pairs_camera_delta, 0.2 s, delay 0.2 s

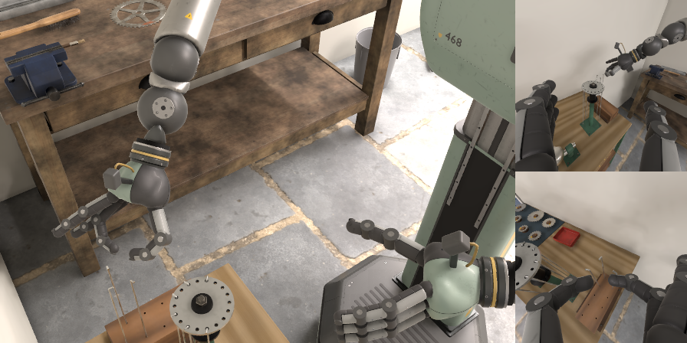R -207 130 804, -26 97 -2, -94 -25 24, 19, tips 0 -19 129, 23 103 129, 0 17 131, -23 100 131. L 122 130 666, -96 -1 28, 19 -72 66, 126, tips 0 76 145, 23 -74 147, 0 -74 147, -23 -74 147. Base. Camera 1761, 1 -70 -72

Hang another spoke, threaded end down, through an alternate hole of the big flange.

R: position x=-28 y=+19 z=+32 rotation rx=-0.1 ry=+0.1 rz=+0.1 grip=+1 thumb thumb_x=+0 thumb_y=+0 thumb_z=+0 index index_x=+0 index_y=+0 index_z=+0 middle middle_x=+0 middle_y=+0 middle_z=+0 ring ring_x=+0 ring_y=+3 ring_z=-3 | L: position x=+0 y=-1 z=+0 | base forward=+0 left=+0 turn_left=+0.0
